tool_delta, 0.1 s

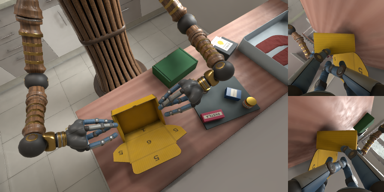R -209 663 179, 79 52 32, 48 -86 19, 0, tips 0 27 161, 28 5 188, -1 36 190, -32 4 189. L 59 663 283, -80 52 -31, 48 86 20, 0, tips 0 -28 159, 32 -5 189, -1 -36 190, -32 -4 190. Base. Camera 1575, -7 89 46, 100 8 0

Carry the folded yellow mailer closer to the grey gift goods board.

R512498506500494504500t500502499i504507500m500497499r499500500 L510501506500499500500t500496496i509491502m500504499r499501500 B500500500
